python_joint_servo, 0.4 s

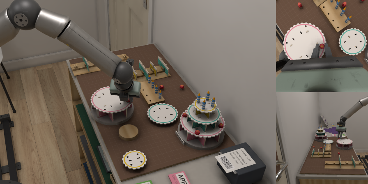R joints 22 49 -3 82 38 52 72, 649 -156 98, 24 40 -88, 86 -51 0, 18. Torso joints 531. Base. Camera 268 -1200 1004, 30 73 -62, 93 -37 1
arm.servo_j([0.386, 0.854, -0.045, 1.432, 0.671, 0.916, 1.256])
arm.gripper.move(0.018)
torso.move(0.531)
base.move(0.000, 0.000, 0.000)

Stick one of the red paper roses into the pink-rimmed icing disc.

arm.servo_j([0.388, 0.869, -0.042, 1.432, 0.675, 0.902, 1.246])
arm.gripper.move(0.016)
